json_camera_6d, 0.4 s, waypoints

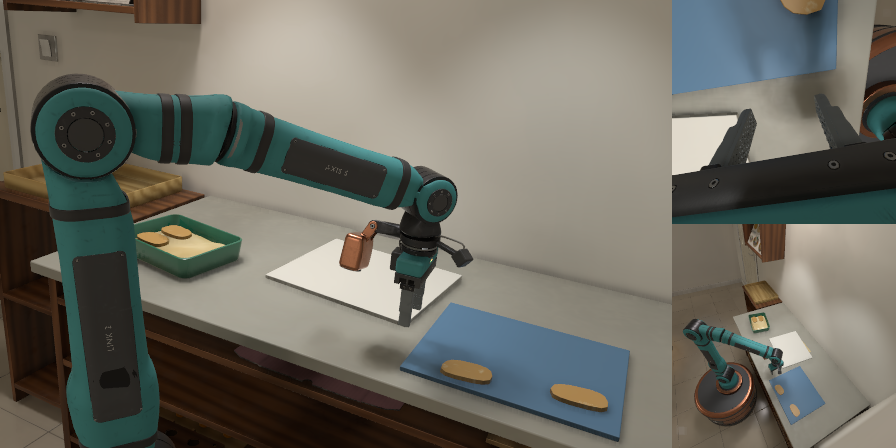R 137 159 1130, -8 94 34, -39 29 -87, 64. Camera 600, 7 -94 -33
{"arm": {"position": [0.137, 0.159, 1.130], "rotation": [0.917, 0.200, -0.345, -0.392, 0.289, -0.873], "gripper": 0.064}}

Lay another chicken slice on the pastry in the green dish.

{"arm": {"position": [0.236, 0.193, 1.055], "rotation": [0.938, 0.173, -0.301, -0.341, 0.295, -0.892], "gripper": 0.064}}
